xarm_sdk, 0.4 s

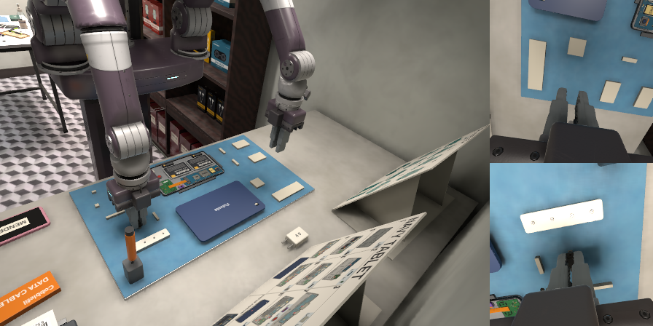R 472 -192 32, 0 0 -100, -1 -100 0, 8. L 514 201 135, 0 0 -100, -100 1 0, 14. Base. Camera 932 -361 578, -55 58 -60, 64 75 14
right.set_servo_cartesian([471.7, -192.2, 31.6, -179.9, 0.3, -0.6])
right.set_gripper_position(76)
left.set_servo_cartesian([514.2, 200.7, 134.6, -180.0, 0.1, -90.6])
left.set_gripper_position(128)
base.move(0.0, 0.0, 0.0)

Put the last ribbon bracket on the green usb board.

right.set_servo_cartesian([453.8, -161.1, 53.9, -180.0, 0.2, -0.6])
right.set_gripper_position(50)
left.set_servo_cartesian([514.4, 200.6, 134.6, -179.9, 0.1, -90.6])
base.move(0.0, -0.1, 0.0)
